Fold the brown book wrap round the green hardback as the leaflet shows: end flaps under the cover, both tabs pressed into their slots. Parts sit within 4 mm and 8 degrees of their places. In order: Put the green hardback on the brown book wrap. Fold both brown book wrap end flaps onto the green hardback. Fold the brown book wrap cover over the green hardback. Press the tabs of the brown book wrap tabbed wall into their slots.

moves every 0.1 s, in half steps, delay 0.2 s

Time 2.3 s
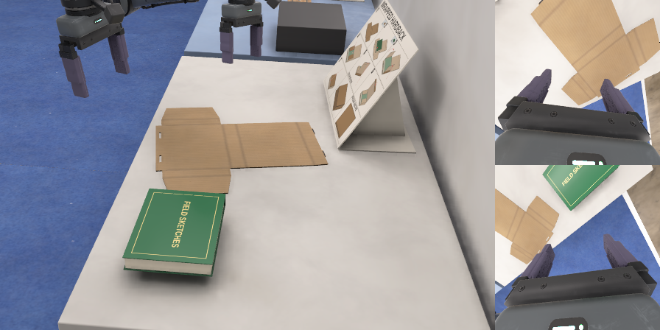C531 R443612501513599503446510417094e375519463 L506637602504599484434491425094e428612644

hold
B501497500
B504489499
B508479497
B512468496
B515459495
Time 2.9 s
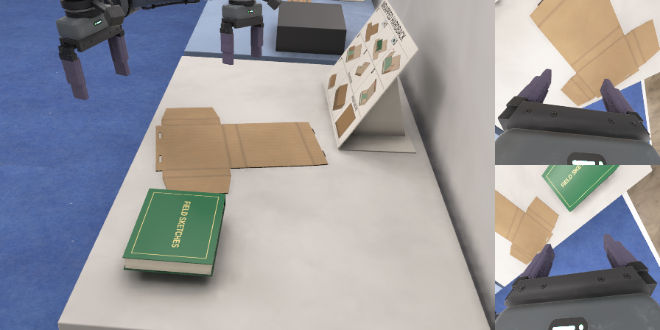C531 R444613497513599503445510417094e376519458 L507637597504599484434491425094e430612639

B518452494
B520446493
B522442492
B523440492
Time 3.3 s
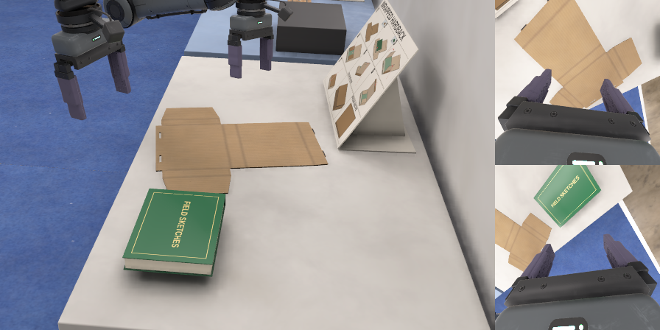C531 R448612474513599502444510418094e379519437 L513637573503599484433491427094e436612616

B522440493
B522441493
B520445493
B518450493
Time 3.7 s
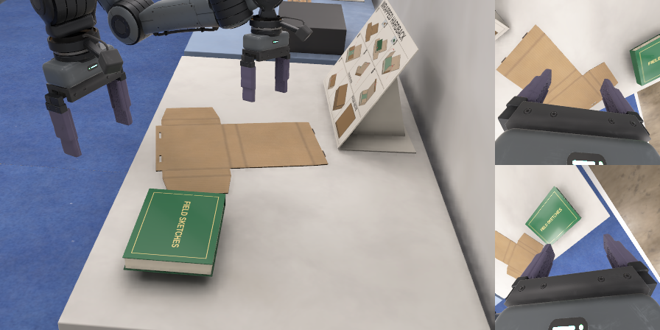C531 R453612444513599502442510419094e383519409 L520637541503599484431491428094e444612587

B516458495
B513466496
B510476497
B506486498
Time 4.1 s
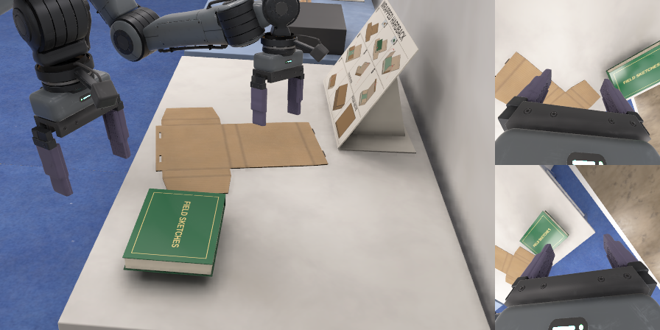C531 R456612422514599502441510420094e385519388 L525637518503599484430491429094e450612565

hold
hold
hold
hold
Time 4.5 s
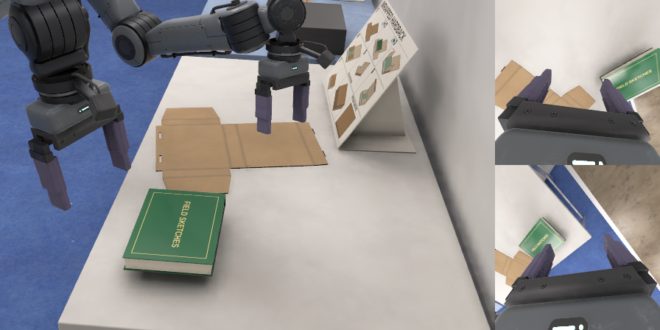C531 R456612418513599502440510420094e386519385 L525637514503599484430491430094e451612561

hold
hold
hold
R501504498503500499491 L510492499505512492491
R500506496503500499481 L521482497510522485481
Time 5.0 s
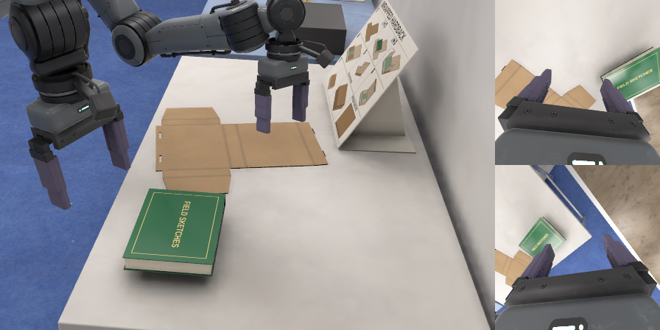C531 R456612419513599502440510420094e386519385 L525637515503599484430491430094e451612562

R501508494503500499500 L526478495512526481500
R501508494504500500472 L526478495513528480473
R501508494506502499500 L525478497513530480500
R500508493504502498485 L525476497513528480491
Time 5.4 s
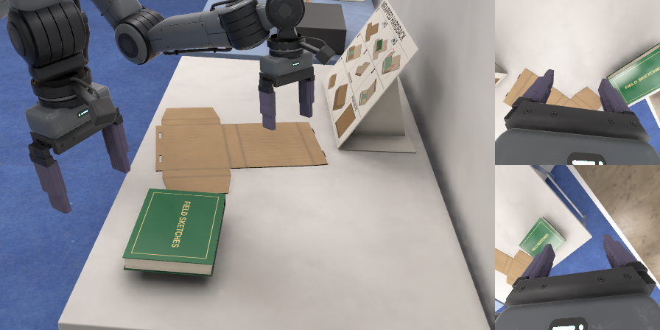C531 R457614417514599504440512421078e384522384 L530634514512599490419504442071e453610563

R501508494503500499500 L525478497514528478500
R501508494504500500492 L525478494513528480491
R501508494506500499500 L525478494513528480500
R501508494504500498493 L525478494513530480493
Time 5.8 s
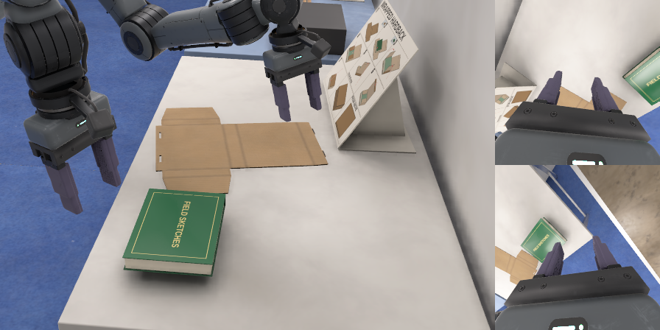C531 R457616416514599507440514421050e382526383 L536629513527596496410523463050e456609565

R500508496503500499500 L522480495514528481500
R502510497504500500495 L521478492514528481495
R502510497504500500500 L520478491514528481500
R500510496504500498495 L518478490514528481496
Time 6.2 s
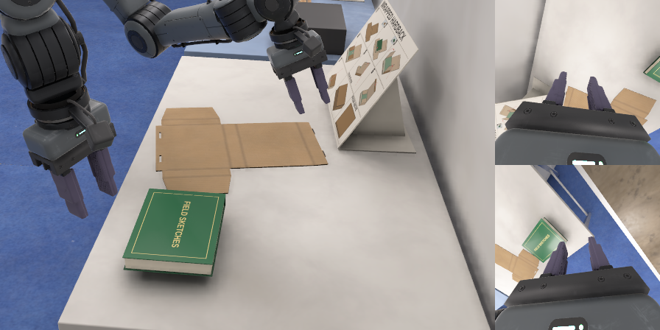C531 R457617415515598511440518422036e381529382 L541624512540591499409540487036e458608567

R502508497504500498500 L518478490516528482500
R502508497504500500500 L517478487516528482497
R502510497504500500500 L517478487516528482500
R501512498504498498497 L514478485518528483500
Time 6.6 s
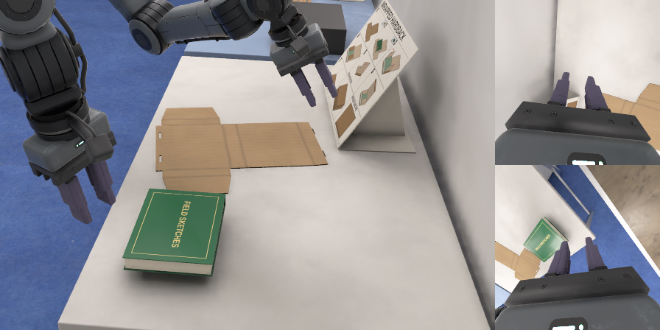C531 R458619414516598514440521423031e379532381 L545619509553585500416553512029e460607570

R501512498504498498500 L511478486518528483500
R503510499506500499500 L512478484518528483500
R503510499504500500500 L511480483518528483500
R503510499503498499500 L509480482518528483500
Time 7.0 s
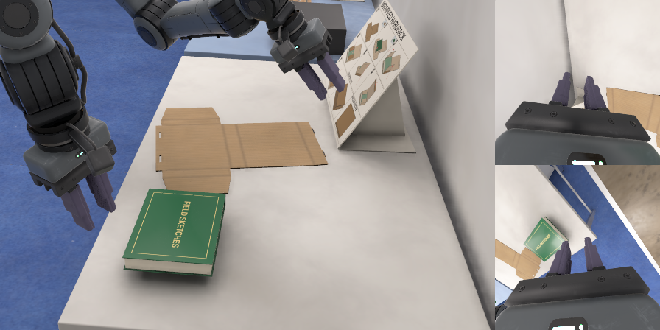C531 R458622413517597517441524423028e378534381 L548614506564577498429560537029e462606573

R502510501503498499500 L506480483519528484500
R502512501506500499500 L506482483519528484500
R504512500506498499500 L505484480519526484500
R503512502504498500500 L503484480519526484500
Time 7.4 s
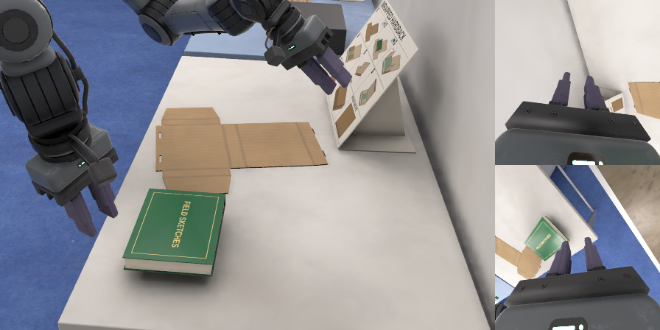C531 R459624414517596520442526423028e378536381 L550609502573569494447561559029e464604576

R503512502503498499500 L501484479519528484500
R503512502504498498500 L501486479519528484500
R503512502506498499500 L499488478519526484500
R502512504 L498488480521526485500
